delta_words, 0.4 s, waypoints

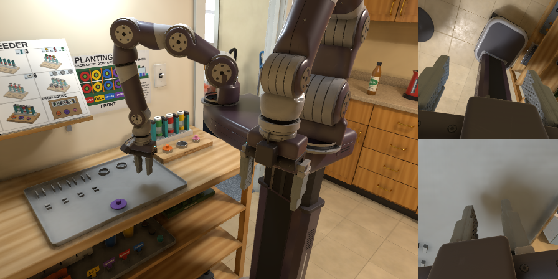R -233 584 957, 0 100 2, 95 0 -30, 32. L 126 324 463, 1 100 0, -79 0 61, 94. Base. Camera 1538, 1 42 91, 100 -3 0

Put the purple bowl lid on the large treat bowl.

R left 67 down 5 near 135 tipnear 1 L near 1 tipaway 0 B500500500
